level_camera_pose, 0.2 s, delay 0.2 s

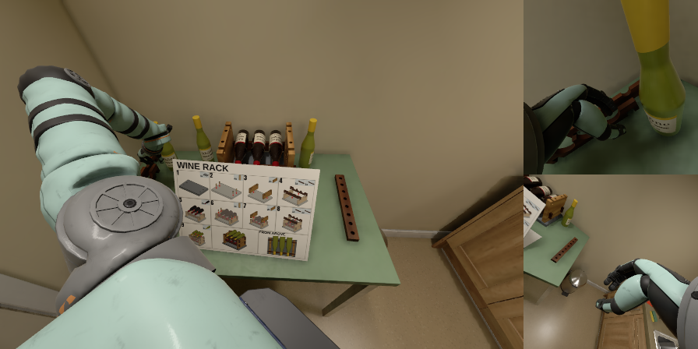R 418 178 3, 0 100 0, 33 0 94, 26, tips 12 20 105, 20 59 105, 6 59 105. L -437 530 574, 3 97 26, 100 -2 -2, 27, tips 13 -19 105, 20 -60 105, 5 -59 105. Base. Head 42 46. Camera 640, -1 73 68, 100 2 0
R605545251500600500533500594026t500500500i500500500m500500500 L391632393503597526600498498027t500500500i500500500m500500500 B500500500 E500500

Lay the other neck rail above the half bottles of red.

Rt500499500m500501500 L372640387502596528600499496028
